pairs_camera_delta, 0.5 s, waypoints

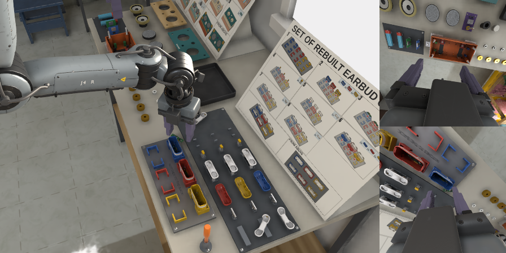R -26 15 955, 0 66 75, -93 -28 25, 47. L -241 -382 1141, 0 66 75, 36 70 -61, 94. Base. Camera 1552, 0 -66 -75

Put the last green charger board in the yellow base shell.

R: position x=-5 y=-7 z=+39 rotation rx=+0.4 ry=+9.4 rz=+10.7 | L: position x=+0 y=+0 z=+0
